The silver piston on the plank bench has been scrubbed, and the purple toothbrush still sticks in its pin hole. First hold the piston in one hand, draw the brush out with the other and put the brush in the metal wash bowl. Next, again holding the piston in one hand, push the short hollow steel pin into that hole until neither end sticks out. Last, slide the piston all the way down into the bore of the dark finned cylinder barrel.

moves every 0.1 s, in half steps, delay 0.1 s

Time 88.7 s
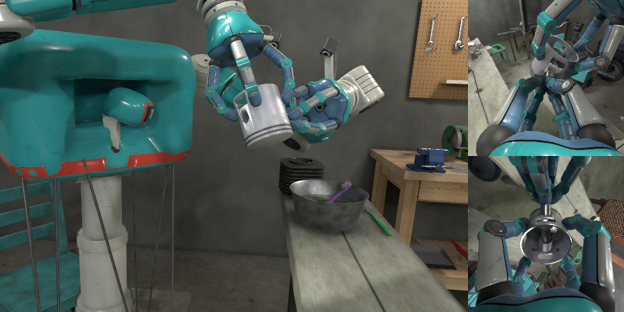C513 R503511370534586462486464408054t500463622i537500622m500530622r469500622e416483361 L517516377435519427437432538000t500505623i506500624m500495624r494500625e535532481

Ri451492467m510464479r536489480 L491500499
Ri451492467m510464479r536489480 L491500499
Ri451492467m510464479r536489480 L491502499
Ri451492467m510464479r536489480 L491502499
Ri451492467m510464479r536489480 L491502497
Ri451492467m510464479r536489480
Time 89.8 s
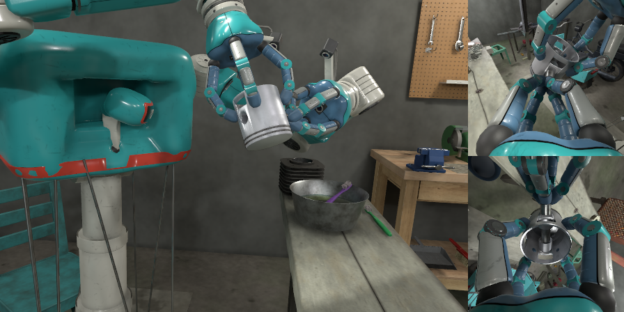C513 R503511370533586461486464408054t500463622i537500622m500530622r469500622e416483361 L517516376435519427437432538000t500505623i506500624m500495624r494500625e535532480

Ri451492467m510463479r536489480
Ri451492467m510463479r536489480
Ri451492467m510463479r536489480 L492500501
Ri451492466m510463479r536489480 L495498504
Ri451492467m510464479r536489480 L499498504
Ri451492468m510464479r536489480 L502498506
Ri451492468m510464479r536489480 L502498506t500478485i469500475m500531474r534500473
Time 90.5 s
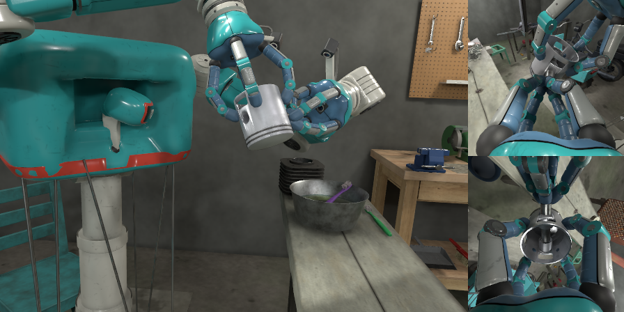C513 R503511370534586462486464408054t500463622i537500622m500530622r470500622e416483361 L517516377434519427437432539000t500505623i506500624m500495624r494500625e535532480

Ri451492468m510464479r536489480 L501500504t500483489i475500482m500525482r527500481
Ri451492468m510464479r536489480 L499500503
Ri451492468m510464479r536489480
Ri451492468m510464479r536489480
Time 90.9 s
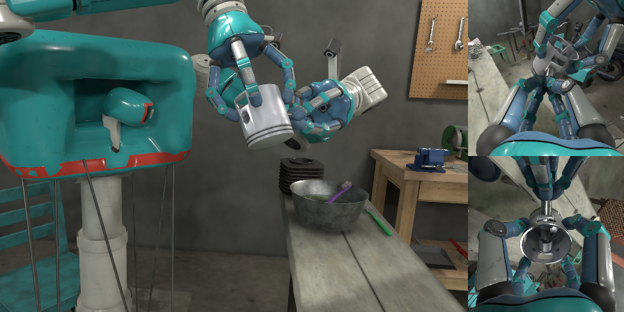C513 R503511370534586462486465408054t500463622i537500622m500530622r470500622e416484361 L518516377434519427437432539000t500505623i506500624m500495624r494500625e535532481

Ri451492468m510464479r536489480 Lr528500480
Ri451492468m510464479r536489480
Ri451492468m510464479r536489480 Lt500487491i480500486m500521485r523500484
Ri451492468m510464479r536489480 L496502499t500496496i492500493m500508493r509500492
Ri451492468m510464479r536489480 L500502500502498499500t500505499i502500498m500496498r497500497
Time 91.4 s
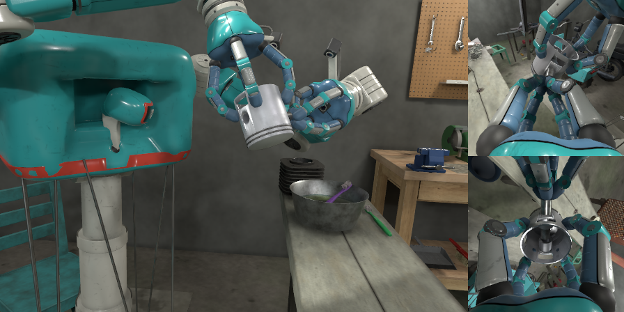C513 R503511370534586462486465408054t500463622i537500622m500530622r470500622e416484361 L518516377434519427437432539000t500505623i507500624m500494624r494500625e535532481

Ri451492468m510464479r536489480 L502504499501496497500t500506500i504500499m500494499r495500498
Ri451492468m510464479r536489480 L503502501
Ri451492468m510464479r536489480 L501502504501498497500
Ri451492468m510464479r536489480 L499500504501498497500
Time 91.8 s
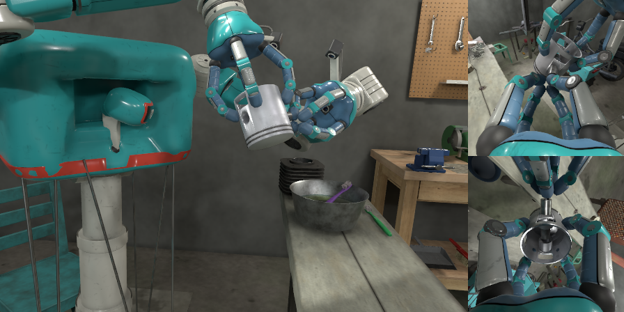C513 R503511370534586462486465408054t500463622i537500622m500530622r470500622e416484361 L520517377436520426436433537009t500511623i510500623m500489623r489500623e536531482

Ri451492468m510464479r536489480 L497498503
Ri451492468m510464479r536489480
Ri451492468m510464479r536489480
Ri451492468m510464479r536489480 L496500501
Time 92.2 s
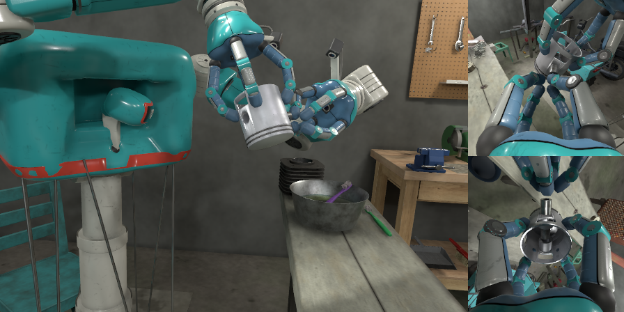C513 R503511370534586462486465408054t500463622i537500622m500530622r470500622e416484361 L520517378437521426435433536010t500511623i511500623m500489623r489500623e536531482

Ri451492468m510464479r536489480
Ri451492468m510464479r536489480
Ri451492468m510464479r536489480 L492502501
Ri451492468m510464479r536489480 L489502499
Ri451492468m510464479r536489480 L489502497
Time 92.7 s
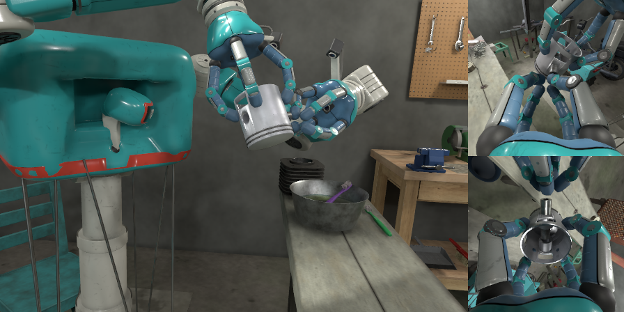C513 R503511370534586462486465408054t500463622i537500622m500530622r470500622e416484361 L520517378437521426435433536010t500511623i511500623m500488623r489500623e536531482

Ri451492468m510464479r536489480 L491502497
Ri451492468m510464479r536489480 L491502497
Ri451492468m510464479r536489480 L491502497
Ri451492468m510464479r536489480 L491500497
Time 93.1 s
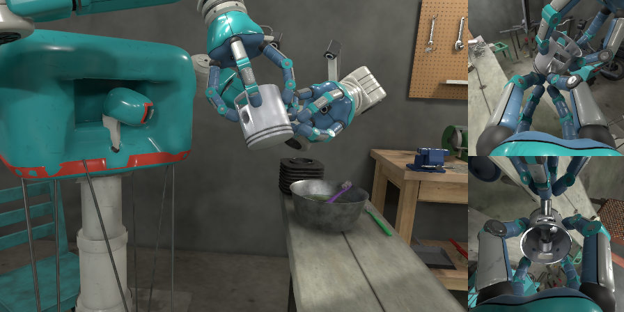C513 R503511370534586462486465408054t500463622i537500622m500530622r470500622e416484361 L519517377437521426435433536010t500511623i511500623m500488623r489500623e536532481

Ri451492468m510464479r536489480 L491500497
Ri451492468m510464479r536489480 L491500497
Ri451492468m510464479r536489480 L491502497
Ri451492468m510464479r536489480 L491502497
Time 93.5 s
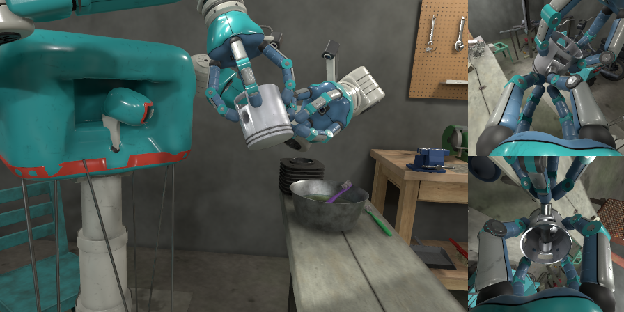C513 R503511370534586462486464408054t500463622i537500622m500530622r470500622e416484361 L518517376437521425435433536009t500511623i511500623m500488623r489500623e535532481

R494500502i451492467m510464479r536489480 L491502497
Ri451492467m510464479r536489480 L489502497
Ri451492468m510463479r536489480 L488502495
Ri451492468m510463479r536489480 Lt500502501
